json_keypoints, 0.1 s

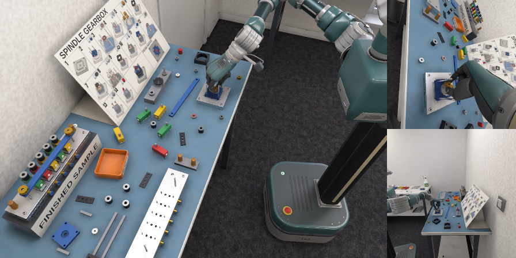R 544 -73 72, 12 -17 -98, 80 59 0, 3, tips 15 34 124, 16 61 126, 6 44 67, -10 42 60, -22 40 55. Base. Camera 579 790 915, 3 -61 -79, -100 -6 0
{"arm": {"points": [529.2, -52.2, 189.1, 534.7, -79.9, 71.9, 553.5, -66.0, 71.9], "thumb": [14.7, 33.9, 124.2], "index": [15.8, 60.9, 125.7], "middle": [6.0, 43.8, 67.5], "ring": [-9.8, 41.7, 60.2], "little": [-21.8, 40.1, 54.9]}, "base": [0.0, 0.0, 0.000]}

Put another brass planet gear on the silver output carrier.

{"arm": {"points": [529.2, -51.6, 184.5, 536.1, -78.4, 67.3, 552.2, -66.5, 67.2], "thumb": [14.7, 38.0, 123.2], "index": [16.3, 56.2, 124.3], "middle": [5.9, 43.8, 67.7], "ring": [-9.8, 41.7, 59.6], "little": [-21.5, 40.1, 55.1]}, "base": [0.1, 0.1, 0.000]}
